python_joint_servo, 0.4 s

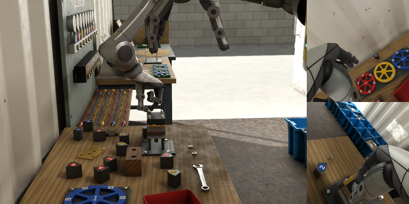R joints 94 41 -126 72 -56 85 2, 570 -251 976, 0 0 -100, -87 -49 0, 0, tips 18 39 123, 20 61 125, 7 48 70, -11 46 62. L joints 86 102 -67 122 -92 67 -136, 498 344 1265, 0 0 -100, -100 0 0, 104, tips 9 10 133, 25 -112 135, 6 -113 135, -11 -113 131. Torso joints 830. Base. Camera 570 1071 1349, -1 -97 -25, -100 2 -2
right.servo_j([1.640, 0.721, -2.196, 1.254, -0.970, 1.488, 0.035])
right.gripper.move(0.000)
right.move_thumb(0.018, 0.039, 0.123)
right.move_index(0.020, 0.061, 0.125)
right.move_middle(0.007, 0.048, 0.070)
right.move_ring(-0.011, 0.046, 0.062)
left.servo_j([1.499, 1.787, -1.175, 2.122, -1.602, 1.174, -2.369])
left.gripper.move(0.104)
left.move_thumb(0.009, 0.010, 0.133)
left.move_index(0.025, -0.112, 0.135)
left.move_middle(0.006, -0.113, 0.135)
left.move_ring(-0.011, -0.113, 0.131)
torso.move(0.830)
base.move(0.000, 0.000, 0.000)

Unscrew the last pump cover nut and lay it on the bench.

right.servo_j([1.743, 0.707, -2.200, 1.557, -1.495, 1.352, -0.374])
right.move_thumb(0.022, 0.063, 0.111)
right.move_index(0.024, 0.037, 0.110)
right.move_middle(0.007, 0.048, 0.069)
right.move_ring(-0.011, 0.046, 0.061)
left.servo_j([1.500, 1.783, -1.174, 2.119, -1.602, 1.177, -2.369])
